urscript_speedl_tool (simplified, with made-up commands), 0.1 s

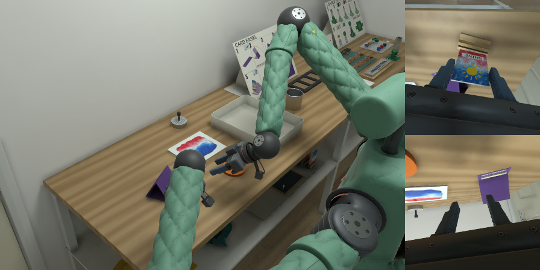R 58 862 1033, -74 63 24, -32 0 -95, 51. L -53 857 831, -13 97 21, -82 1 -57, 64. Base. Camera 966, 1 58 82, 100 -1 0

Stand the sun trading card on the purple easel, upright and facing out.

right: speedl(in_tool([0.000, 0.000, 0.000, 0.00, 0.00, 0.00]), a=5)
right: rq_move(138)
left: speedl(in_tool([-0.096, -0.023, -0.126, -0.03, 0.27, -0.50]), a=5)
left: rq_move(114)
set_base([0.000, 0.000, 0.00])
